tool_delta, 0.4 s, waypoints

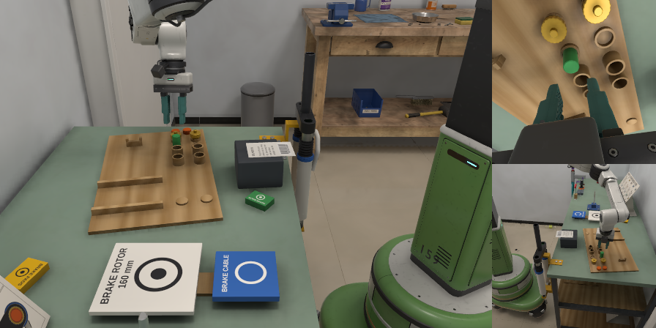R -191 457 1049, -1 97 -24, 100 -1 -8, 32. Base. Camera 558, 0 49 87, 100 0 0

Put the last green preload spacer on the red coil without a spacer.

R511499550500500500500 B500500500
